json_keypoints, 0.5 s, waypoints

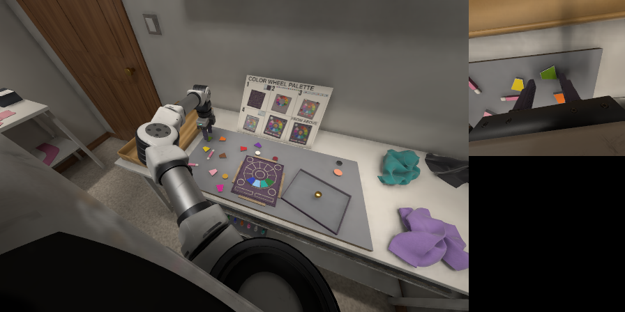R 732 446 819, 0 0 -100, 97 24 0, 47. Base. Camera 239 36 1361, 59 30 -75, 46 -89 0
{"arm": {"points": [732.2, 446.5, 939.5, 699.9, 438.2, 819.4, 765.0, 454.0, 819.5]}, "base": [0.0, 0.0, 0.000]}

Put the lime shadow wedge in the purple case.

{"arm": {"points": [733.9, 450.0, 937.5, 701.3, 441.7, 817.5, 766.2, 458.5, 817.4]}}
